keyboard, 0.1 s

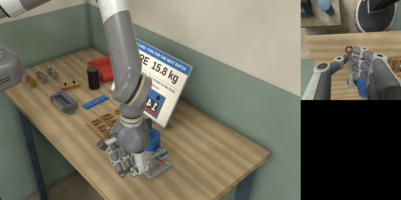R -57 710 713, -5 100 7, -58 -8 81, 8, tips 0 -20 176, 30 11 176, 0 11 178, -30 14 177. Base. Camera 818, 0 56 83, 100 0 0

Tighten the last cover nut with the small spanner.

> x8 thumb 0 0 -1 index 0 1 1
